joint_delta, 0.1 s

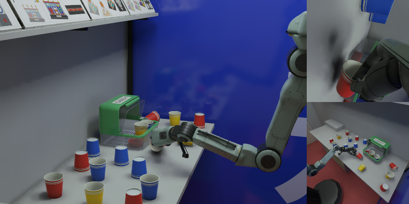R joints -14 8 101 -46 -58 -30, 680 -28 69, 34 -84 -43, 91 41 -8, 0, tips 19 49 148, 22 63 150, 8 52 85, -13 48 74. Torso joints 652. Base. Camera -158 1530 742, 48 -84 -26, -87 -50 1

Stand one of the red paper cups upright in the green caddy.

R514534539546433556500t501509497i502491497m500500496r500500497
